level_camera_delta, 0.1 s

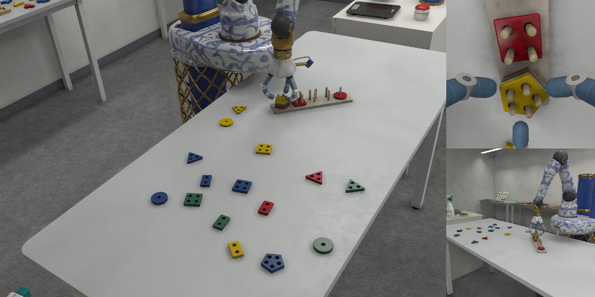R 144 788 1418, -1 100 1, -43 0 -90, 55, tips 0 -35 136, 31 18 136, -31 18 137. Base. Camera 833, -4 57 82, 100 7 0

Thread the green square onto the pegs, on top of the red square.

R497483497500496500504t500499502i502501503m499501502
